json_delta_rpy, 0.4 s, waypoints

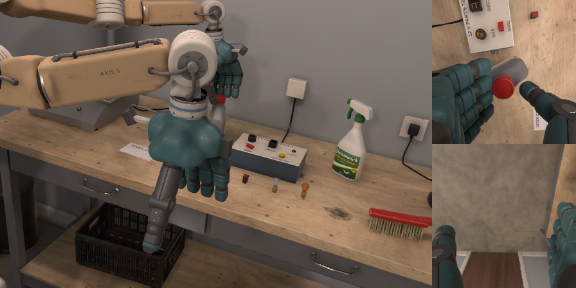R 681 2 324, 0 0 -100, 0 100 0, 156, tips 0 -96 181, 43 93 184, 14 93 184, -14 93 184, -43 93 184. L 455 790 237, 20 0 -98, -15 -99 -3, 43, tips 0 39 181, 43 -30 183, 14 -30 183, -14 -30 183, -43 -30 183. Camera 949 -629 795, -29 85 -45, 92 37 10

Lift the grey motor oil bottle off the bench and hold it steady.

{"right": {"position": {"x": 0.6, "y": -0.2, "z": 0.1}, "rotation": {"roll": 0.1, "pitch": -0.1, "yaw": 0.0}}, "left": {"position": {"x": 2.7, "y": 1.1, "z": -10.1}, "rotation": {"roll": 0.2, "pitch": -0.3, "yaw": 0.5}, "grip": 0.11, "thumb": {"thumb_x": 0.0, "thumb_y": -9.7, "thumb_z": -1.9}, "index": {"index_x": 0.0, "index_y": 7.2, "index_z": -0.9}, "middle": {"middle_x": 0.0, "middle_y": 7.2, "middle_z": -0.9}, "ring": {"ring_x": 0.0, "ring_y": 7.2, "ring_z": -0.9}, "little": {"little_x": 0.0, "little_y": 7.2, "little_z": -0.9}}}
